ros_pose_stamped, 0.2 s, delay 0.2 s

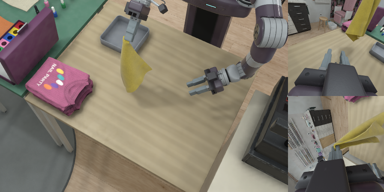R 497 -103 426, 77 5 -64, -64 -2 -77, 3. L 438 145 189, 59 -71 -39, -77 -64 0, 30. Base. Camera 1090 299 1300, -42 -24 -88, -50 87 0
right_pose: {position: {x: 0.4973, y: -0.1029, z: 0.4257}, orientation: {x: -0.655, y: 0.625, z: -0.289, w: 0.312}}
right_gripper: {position: 0.0028}
left_pose: {position: {x: 0.4380, y: 0.1454, z: 0.1893}, orientation: {x: 0.754, y: -0.352, z: 0.502, w: 0.235}}
left_gripper: {position: 0.0295}
base: {forward: 0.0000, left: 0.0000, turn_left: 0.000}

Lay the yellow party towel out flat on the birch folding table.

right_pose: {position: {x: 0.5299, y: -0.0642, z: 0.4371}, orientation: {x: -0.656, y: 0.608, z: -0.299, w: 0.332}}
right_gripper: {position: 0.0000}
left_pose: {position: {x: 0.4375, y: 0.1420, z: 0.1908}, orientation: {x: 0.740, y: -0.350, z: 0.512, w: 0.259}}
base: {forward: 0.0001, left: -0.0001, turn_left: 0.000}
